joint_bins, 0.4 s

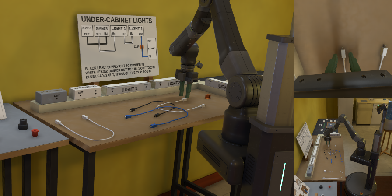R joints -10 48 79 0 53 70, 607 30 33, 0 0 -100, -87 -50 0, 29. Torso joints 460. Base. Camera -1132 701 487, 93 -26 -25, -24 -97 8

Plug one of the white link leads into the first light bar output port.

128 133 129 128 121 128 68 128 128 128 128
